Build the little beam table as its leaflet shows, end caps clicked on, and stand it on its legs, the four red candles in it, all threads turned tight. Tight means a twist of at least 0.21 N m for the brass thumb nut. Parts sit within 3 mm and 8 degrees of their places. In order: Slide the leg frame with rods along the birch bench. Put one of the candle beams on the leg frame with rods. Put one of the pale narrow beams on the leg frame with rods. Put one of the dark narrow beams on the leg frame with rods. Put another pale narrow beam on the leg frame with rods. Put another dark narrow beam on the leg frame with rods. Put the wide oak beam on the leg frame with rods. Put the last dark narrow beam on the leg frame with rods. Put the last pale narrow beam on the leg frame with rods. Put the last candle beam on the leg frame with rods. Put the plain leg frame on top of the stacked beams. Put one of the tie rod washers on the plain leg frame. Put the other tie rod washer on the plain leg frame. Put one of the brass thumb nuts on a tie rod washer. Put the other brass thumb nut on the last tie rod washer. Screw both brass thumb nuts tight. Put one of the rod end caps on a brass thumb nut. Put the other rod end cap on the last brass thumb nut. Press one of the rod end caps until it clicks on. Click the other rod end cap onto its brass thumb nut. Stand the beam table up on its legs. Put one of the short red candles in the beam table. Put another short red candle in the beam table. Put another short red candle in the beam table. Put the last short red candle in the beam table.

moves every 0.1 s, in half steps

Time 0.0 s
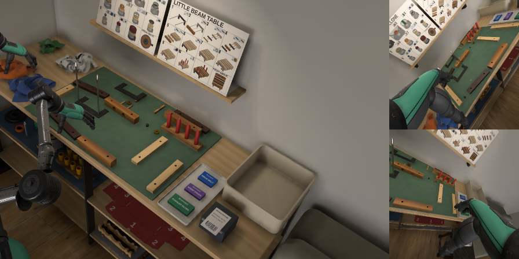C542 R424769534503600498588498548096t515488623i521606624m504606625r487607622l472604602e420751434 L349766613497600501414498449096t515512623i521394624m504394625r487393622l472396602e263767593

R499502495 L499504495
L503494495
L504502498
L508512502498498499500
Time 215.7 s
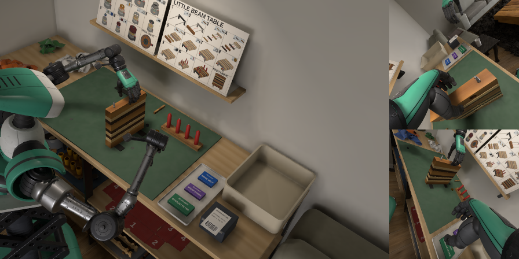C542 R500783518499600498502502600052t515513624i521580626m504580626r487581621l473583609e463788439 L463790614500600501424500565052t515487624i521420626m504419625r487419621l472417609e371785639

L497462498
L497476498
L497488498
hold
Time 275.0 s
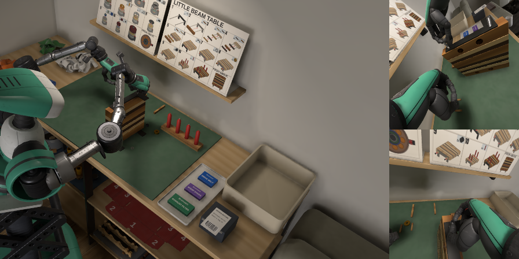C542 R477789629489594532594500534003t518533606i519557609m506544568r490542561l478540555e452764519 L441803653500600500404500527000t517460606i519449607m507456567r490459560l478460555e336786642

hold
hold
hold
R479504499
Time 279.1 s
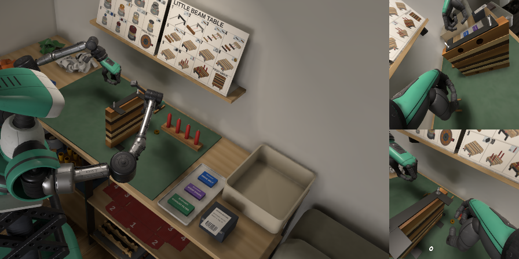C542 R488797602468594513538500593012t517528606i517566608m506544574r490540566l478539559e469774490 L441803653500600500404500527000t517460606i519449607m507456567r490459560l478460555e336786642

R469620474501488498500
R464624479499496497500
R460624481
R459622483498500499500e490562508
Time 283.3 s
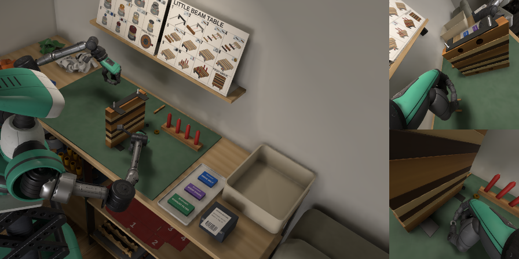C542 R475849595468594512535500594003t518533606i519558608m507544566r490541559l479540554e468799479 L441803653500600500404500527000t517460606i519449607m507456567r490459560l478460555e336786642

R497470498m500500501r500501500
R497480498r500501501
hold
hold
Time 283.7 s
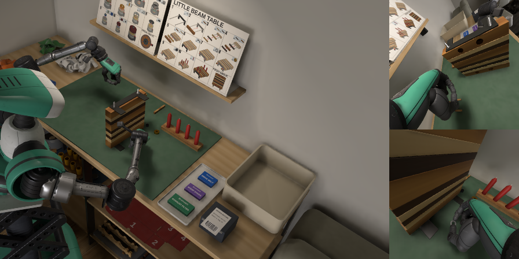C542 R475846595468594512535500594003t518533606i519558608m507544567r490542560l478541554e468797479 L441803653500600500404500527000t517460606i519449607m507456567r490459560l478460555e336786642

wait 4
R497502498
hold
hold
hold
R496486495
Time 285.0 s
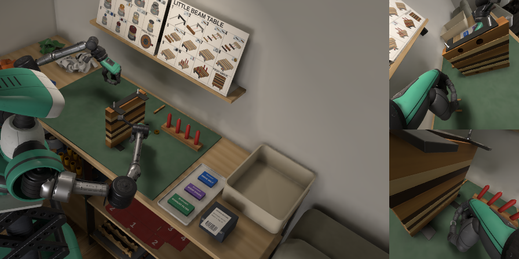C542 R476833594468594512535500594003t518533606i519558608m507544567r490542560l478541554e470792478 L441803653500600500404500527000t517460606i519449607m507456567r490459560l478460555e336786642

R497380489e502460529
R495378488e502458532
R494376490e500456535
R489380491500498500500e497458540
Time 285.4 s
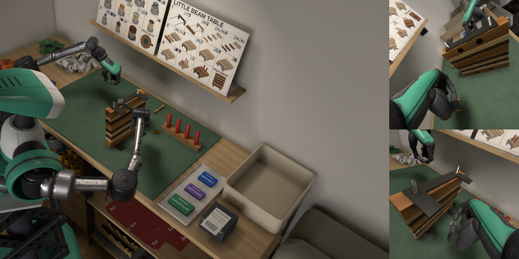C542 R475809593468594512535500594003t518533606i519558608m507544567r490542560l478541554e471782477 L441803653500600500404500527000t517460606i519449607m507456567r490459560l478460555e336786642

R484384495e494458545
R474404501
R466428506
R455452513
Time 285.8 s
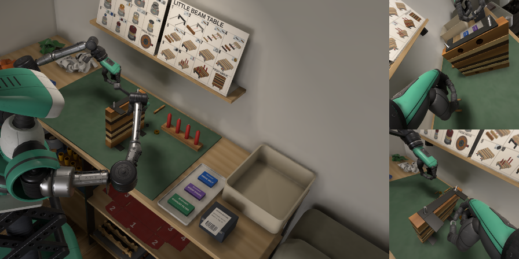C542 R471791593468594512534500594003t518533606i519558608m507544567r490542560l478541554e471773480 L441803653500600500404500527000t517460606i519449607m507456567r490459560l478460555e336786642

R445470519
R436482522
R435486524
R447490520
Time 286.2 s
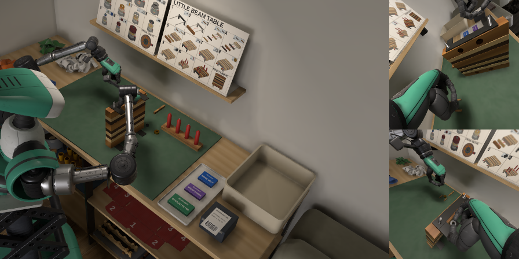C542 R459787598468594512534500594003t518533606i519558608m507544567r490542560l478541554e469769485 L441803653500600500404500527000t517460606i519449607m507456567r490459560l478460555e336786642

R465492512
R482494503
hold
hold
hold
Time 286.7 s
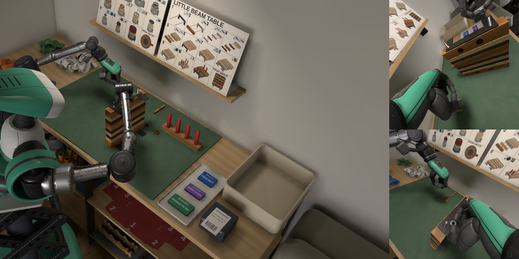C542 R456786599468594512534500594003t518533606i519558608m507544567r490542560l478541554e469768488 L441803653500600500404500527000t517460606i519449607m507456567r490459560l478460555e336786642

hold
R491500499
R488500500
R483500501
R480502502e495506525
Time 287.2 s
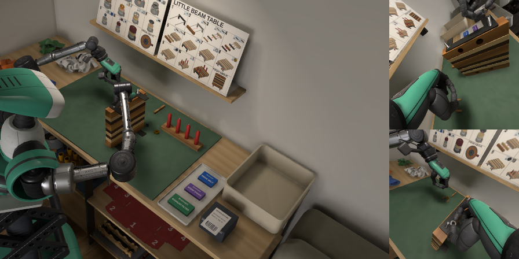C542 R455786600468594512534500594003t518533606i519558608m507544567r490542560l478541554e469768488 L441803653500600500404500527000t517460606i519449607m507456567r490459560l478460555e336786642

R479502504
R482504503
hold
R491506499
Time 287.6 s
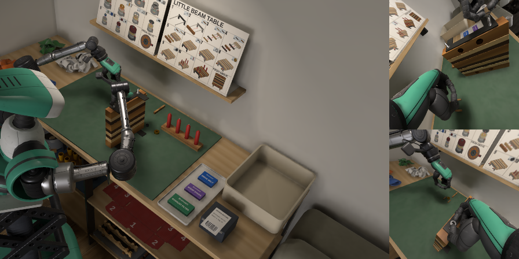C542 R453787601468594512534500594003t518533606i519558608m507544567r490542560l478541554e468767489 L441803653500600500404500527000t517460606i519449607m507456567r490459560l478460555e336786642

R494506499
R494510499
R497510498
R497510498
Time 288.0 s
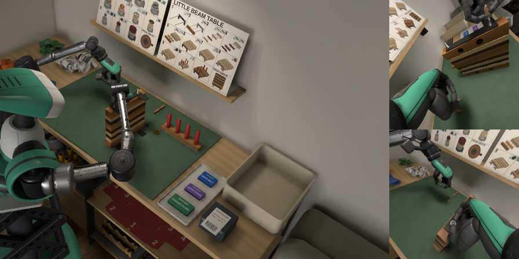C542 R452789601468594512534500594003t518533606i519558608m507544567r490542560l478541554e468768489 L441803653500600500404500527000t517460606i519449607m507456567r490459560l478460555e336786642

hold
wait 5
R495498497
hold
hold
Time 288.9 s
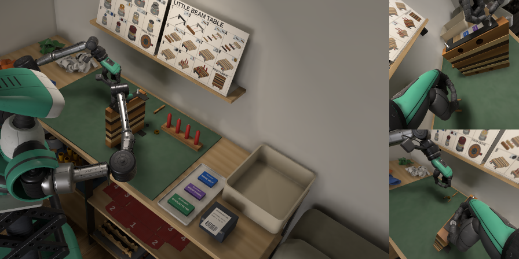C542 R452789601468594512534500594003t518533606i519558608m507544567r490542560l478541554e468768488 L441803653500600500404500527000t517460606i519449607m507456567r490459560l478460555e336786642

hold
R495502497
R495506497
R496512500
R496518500
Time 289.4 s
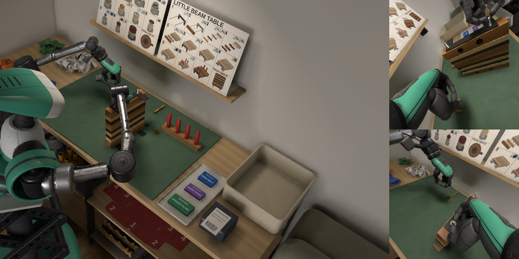C542 R452790601468594512534499594003t518533606i519558608m507544567r490542560l478541554e469769488 L441803653500600500404500527000t517460606i519449607m507456567r490459560l478460555e336786642

R497520498
R495520497
R497516498
R497510498t499501499i500498499m500500501
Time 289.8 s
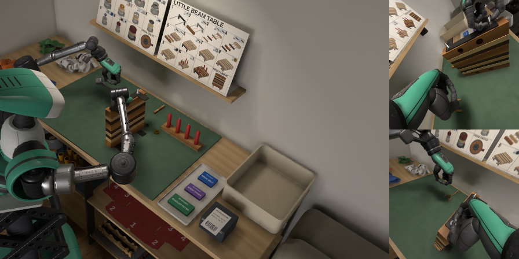C542 R452794601468594512534500594003t518533606i519558608m507544567r490542560l478541554e469771488 L441803653500600500404500527000t517460606i519449607m507456567r490459560l478460555e336786642

R497504498t500501500i500499500m500500501
Rt500499500i500501500m500500499
Rt500498500m500500499
Rt500497500i500503500
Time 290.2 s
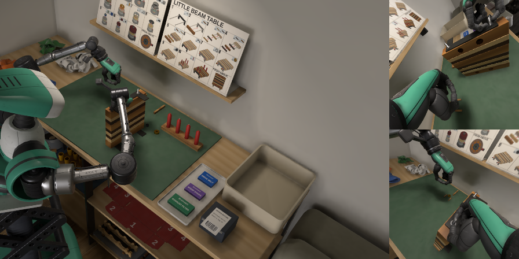C542 R452794601468594512534500594005t518532606i519559608m507544567r490542560l478541554e469771488 L441803653500600500404500527000t517460606i519449607m507456567r490459560l478460555e336786642

Rt500496500i499506500m500500503r500500502l500500502
Rt500498500m500500505
Rm500500506r500500503l500500503
hold
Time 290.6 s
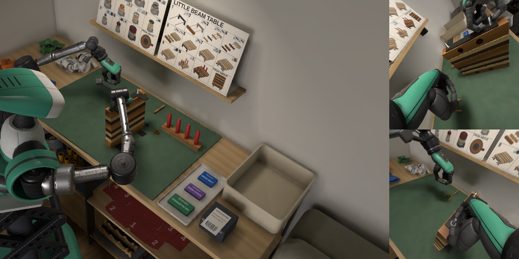C542 R452794601468594512534500594010t518529606i518565608m507544572r490541563l478540557e469771488 L441803653500600500404500527000t517460606i519449607m507456567r490459560l478460555e336786642

Rr500500502
Rm500500501r500500502l500500501
hold
Rr500499501l500499501
Rm500500501r500499501
Lt501499501i500501501m499501501
Rl501500501 Lt501507509i498490512m499503511r500500501
Rl501500501 Lt500525518i498471519m498494535r500500502l501500501
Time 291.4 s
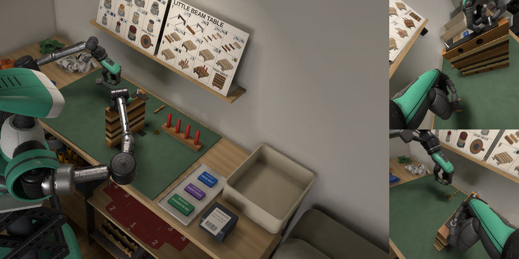C542 R452794601468594512534500594010t518529606i518565608m507544574r490540566l478540559e469771488 L441803653500600500404500527000t518464611i518443615m506459574r490459561l478460555e336786642

Lt499543517i501455516m499458554r500501503l501500502
Lt498540509i505460506m499443546r500502504l501501503
Lt499526501m501450523
Lt498512498i505489497m502475503r500500502l500500502
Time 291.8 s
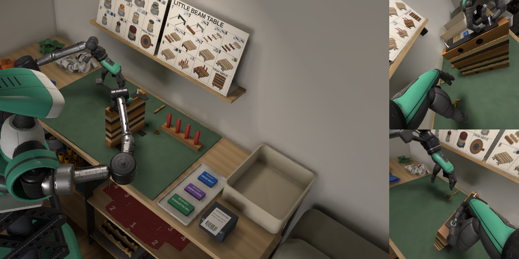C542 R452794601468594512534500594010t518529606i518565608m507544574r490540566l479540560e469771488 L441803653500600500404500527091t516507624i522399626m505404626r490461565l479461558e336786642

Lt499507498m501486499r500499501
Lr500499501l500500501
Ll500500501
hold
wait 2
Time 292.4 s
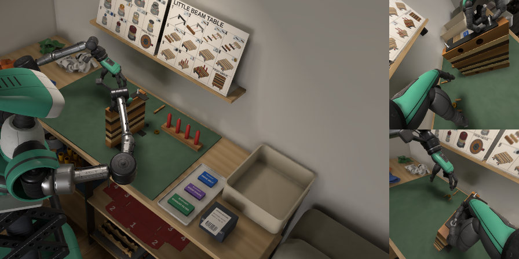C542 R452794601468594512534500594010t518529606i518565608m507544574r490540566l479540560e469771488 L441803653500600500404500527096t515512623i524397625m506394625r490459566l479461560e336786642

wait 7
Li500497499
hold
hold
hold
hold
R495486497 L505508503499490497500t500489502i500506501m500505500
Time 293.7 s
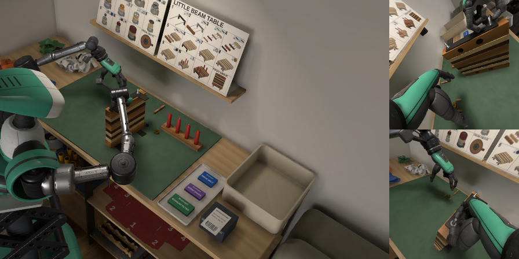C542 R452794601468594512534500594010t518529606i518565608m507544574r490540566l479540560e469771488 L441803653500600500404500527096t515512623i524395625m506394625r490459566l479461560e336786642

R495472497 L521516508499476497500t500484502i500511501m500511500
R497454498 L542534516501454498500t500484501i500511500m500512500
R499452497 L553550524501434498500t500488500m500512500
R510464483 L558566532501420498500t499490500i500507499m500512500
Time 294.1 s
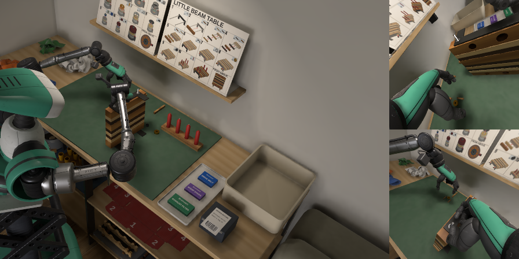C542 R452787600468594512534499594010t518529606i518565608m507544574r490540566l479540560e468768489 L449809656500600500400500500073t516495625i524408626m506407625r490459566l479461560e340788642

R528488465e504510489 L552574538501414498500t499492500i500511500m500512500
R550504439e511522462 L545580543501412498500t500492500i500512500m500512500
R565512418e513532443 L537582543501412498500t500496500i500511500m500505500
R570518405499500497500 L528584547501412498500t500497500i500505500m500505500
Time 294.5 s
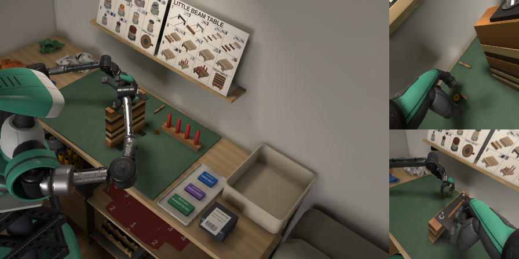C542 R461786590468594512535499594010t518529606i518565608m507544574r490540566l479540560e470769478 L459824664500600499417499444051t515486625i524420625m506420625r490459566l479461560e349794642

R568524401497500494500 L515586549501414498500t500497500i500503500m500503500
R562526399494500487500 L500578551503424499500t500501500m500501500
R557530396492500482500 L487568546503438499500t500496499i500504499m500502499r500500499l500500499e583528477
R554534397491500476500 L481550533501458498500t500499500i500501500m500501500r500501500l501500500
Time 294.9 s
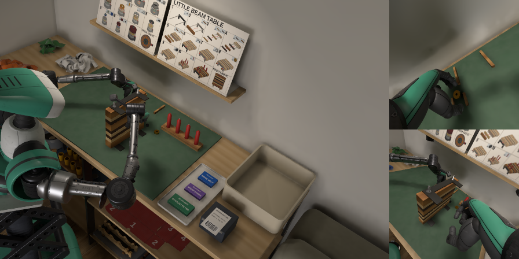C542 R475792570476597510535499594010t518529606i518565608m507544574r490540566l479540560e470774460 L461839673500600500455500411047t515485624i524424625m506422625r490459566l479461559e359800639

R555536400489500472500e489514447 L481530521501474498500t500496500i500501500m500502500r499500500
R559536405489500472500e489512456 L485514510500488500500t500500501i500499500m500500501r500500501l500500501
R562534411491500476500e489512463 Li500499500
R558530425492500482500 Lt500501500
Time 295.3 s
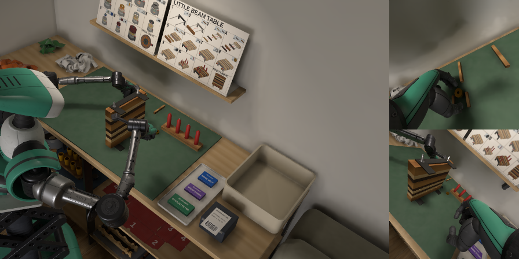C542 R488799551494600503535499594010t518529606i518565608m507544574r490540566l479540560e466775443 L459843676500600500466500406044t515482625i524424625m506423626r490460566l479461560e359801639

R551522442495500488500
R534512462497500494500
R521508476498500496500
hold
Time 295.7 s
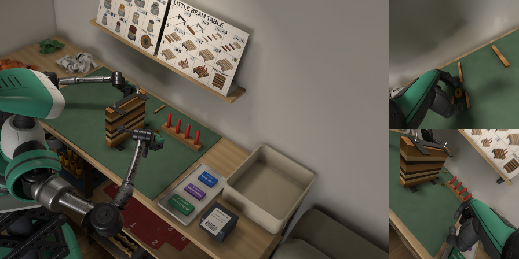C542 R496802542500600500535500594010t518529606i518565608m507544574r490540566l479540560e463777437 L459843676500600500466500406045t515483625i524424625m506423626r490460566l479461560e359801639

hold
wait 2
R497498498
L495502501
L497502505
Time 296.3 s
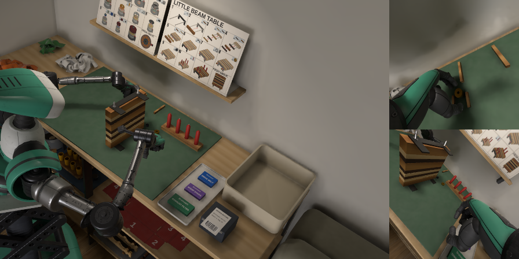C542 R497802541500600500535500594010t518529606i518565608m507544574r490540566l479540560e463777437 L459843676499600500466500406045t515483625i524424625m506423626r490460566l479461560e359801639

L498506511
L500510512499500497500
R497500498 L498516511
L497520505
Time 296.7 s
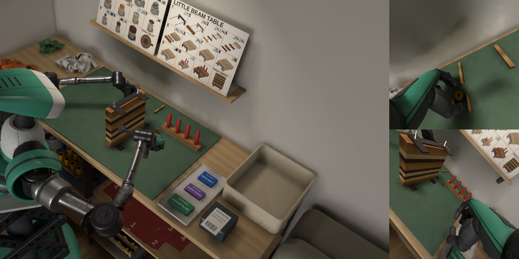C542 R497802541500600500535500594010t518529606i518565608m507544574r490540566l479540560e463777437 L460845679500600500466500406045t515483625i524424625m506423626r490460566l479461560e360802639

L498522499
L498522496
L499516495
L497510494
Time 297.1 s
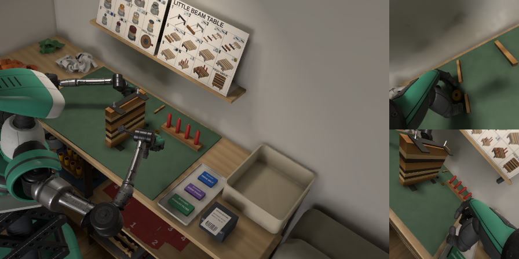C542 R497803541500600500535500594010t518529606i518565608m507544574r490540566l479540560e463777437 L460849680500600500466500406045t515483625i524424625m506423626r490460566l479461560e360803638

hold
L497502494
hold
Lm501501499
hold
Lt500497500i500502500m500504500
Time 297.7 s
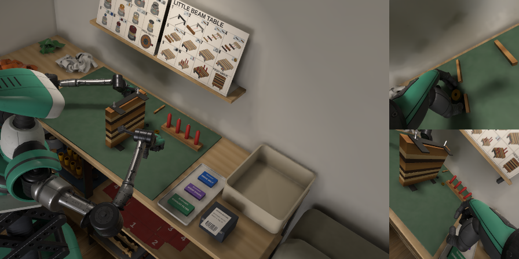C542 R497803541500600500535500594010t518529606i518565608m507544574r490540566l479540560e463777437 L460850680500600500466500406044t515482624i524424625m507424625r490460566l479461560e360803638

Lt500491500i500508500m500508500
Lt500488500i500512500m500511500
L498502496501502498500t500491500i500508500m500507500
Lt501482496i499506499m499507498r500500498l500500498
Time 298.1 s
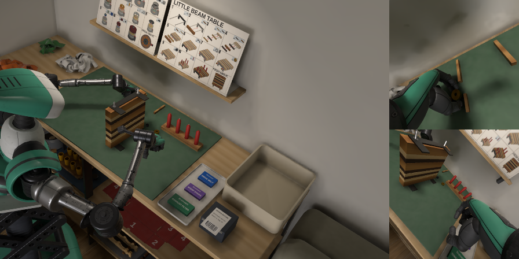C542 R497802541500600500535500594010t518529606i518565608m507544574r490540566l479540560e463777437 L460850679500600500465500406028t515477625i524434625m507434625r490460566l479461560e360803638

Lt503467488i498513495m499514494r500500497l501500497
Lt505460482i498518494m499519492
Lt503469488i498516495m500516494r500500497l501499497
Lr500500497
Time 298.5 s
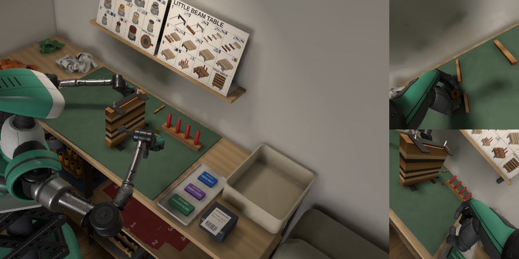C542 R497803541500600500535500594010t518529606i518565608m507544574r490540566l479540560e463777437 L460850680500600500466500406019t516469624i524436625m506436625r490460563l479460556e360803638

Lt502473489i498514495m499514494l500500498
Lt502477491i498511496m499512495r500500497l500500498
L497498494t501481493i499509497m499510496l500500498
L497496494t501484495i498508498m500508497r500500497l500499498
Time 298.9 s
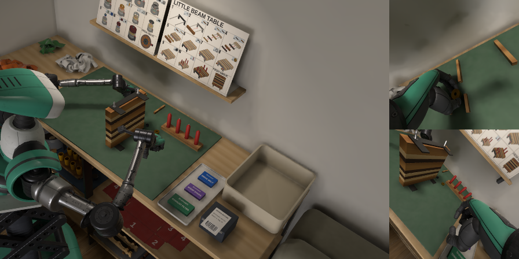C542 R497803541500600500535500594010t518529606i518565608m507544574r490540566l479540560e463777437 L459850680500600500466500406019t515470624i524435625m506436625r491460560l479460554e360803638

L499488495t501485496i499508498r500499497l500499498
L498480496t501486496l500499498
L499470495i499507498m500507497
L497466494r499499499l500499499
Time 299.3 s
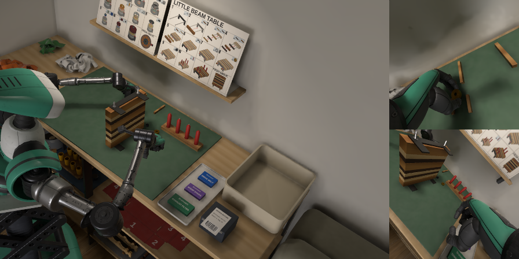C542 R497803541500600500535500594010t518529606i518565608m507544574r490540566l479540560e463777437 L460846680500600500466500406020t515471624i524436625m506436625r491459557l478459552e360802639

L499466495t500486496i499506498
L498472496r499499499
L499484495
Lt501485495i499507498m500508497r500498499
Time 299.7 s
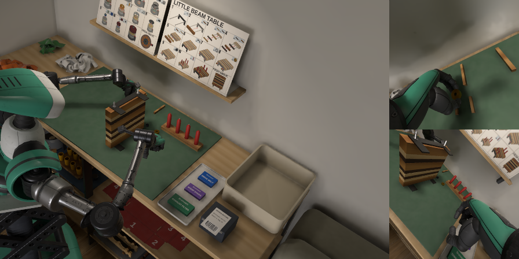C542 R497803541500600500535500594010t518529606i518565608m507544574r490540566l479540560e463777437 L460842680500600500465500406020t515471624i524436625m506436625r490458556l478458551e360801639

hold
L496498495
Lt501483495i499508498m500509497
L496490495t501481494i498509497m500510496
L498478492t502480494i498511497m500511496
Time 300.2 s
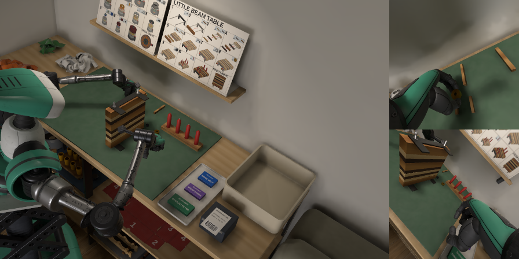C542 R497803541500600500535500594010t518529606i518565608m507544574r490540566l479540560e463777437 L460841680500600500465500406020t515471624i524436625m506436625r490457556l478458551e360801639

L500452481
L503422467498502499500i499510497e561480492
L507398453498506499500e565472492
L511388439501512498500t501482495i499508498m500509497
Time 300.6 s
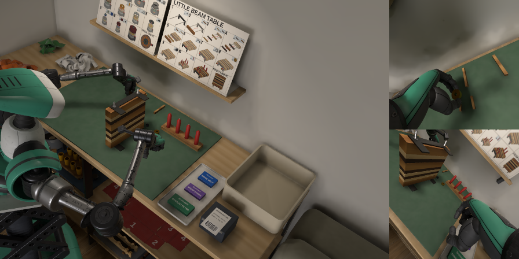C542 R497802541500600500535500594010t518529606i518565608m507544574r490540566l479540560e463777437 L461828675500600500464500407020t515471624i524436625m506436625r490457556l478458551e362797640

L514390425500516500500t501483495
L516394419500516500500t501484496i499507498m500508497
L518400415498516499500t501486496
L518404411498518499500t501487496i499506498m499507497
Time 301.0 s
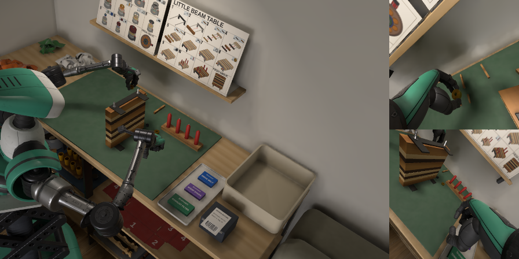C542 R497803541500600500535500594010t518529606i518565608m507544574r490540566l479540560e463777437 L464806660500600501454501411020t515471624i524436625m507436625r490457556l478458551e368792639

L517408408500518500500t501488496
L518412406499516502500t501489497i499505499e588460469
L518422411499514502500t501488497
L515434420498510499500t501485496i498507498m500508497
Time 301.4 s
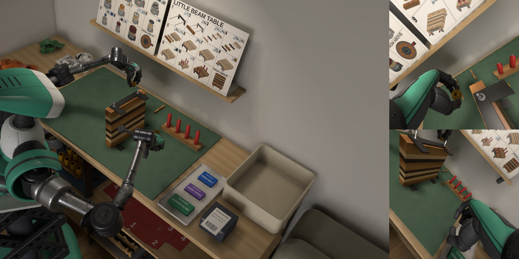C542 R497802541500600500535500594010t518529606i518565608m507544574r490540566l479540560e463777437 L469789642500600502445501417020t515471624i524436625m506436625r490457556l478458551e379785636

L509454438498506499500t501484496
L506470459e550476474
L503484476e538482478
Le528488484
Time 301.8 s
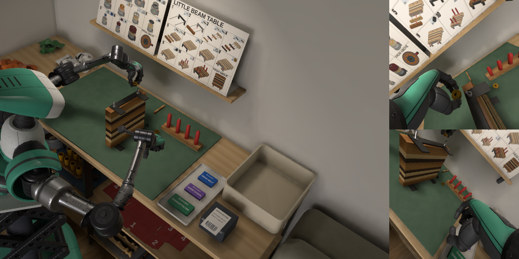C542 R497803541500600500535500594010t518529606i518565608m507544574r490540566l479540560e463777437 L471782633500600501443501418020t515471624i523436625m506436625r490457556l478458551e384780634

Lt501486496
Lt501487496i499506498m500507497
Lt500487497m500507498
Lt500488497
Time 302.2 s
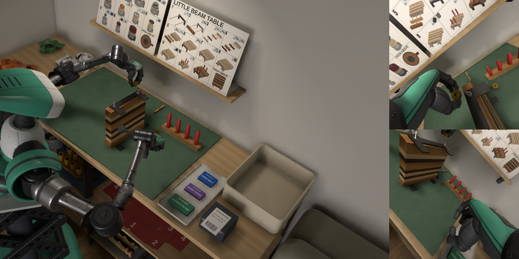C542 R497803541500600500535500594010t518529606i518565608m507544574r490540566l479540560e463777437 L471781633500600501443501418020t515472624i523436625m506436625r490457556l478458551e384780634

L499502495498502496500t500487497
L503500490496500491500
L507500488495500485500
L510500487493500484500
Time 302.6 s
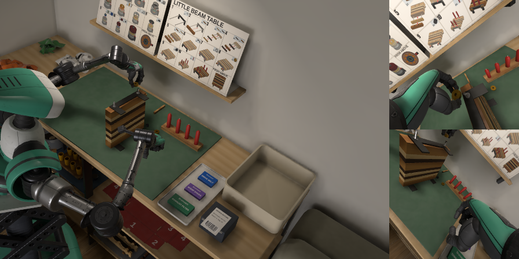C542 R497803541500600500535500594010t518529606i518565608m507544574r490540566l479540560e463777437 L472781632505600500443502418020t515472624i523436625m506437625r490457556l478458551e384781634

L510504487493500484500t501488497i500505499m500506497
L509506489494500487500t501489497
L505506491496500491500
L501504494497500494500i499504499m500506498
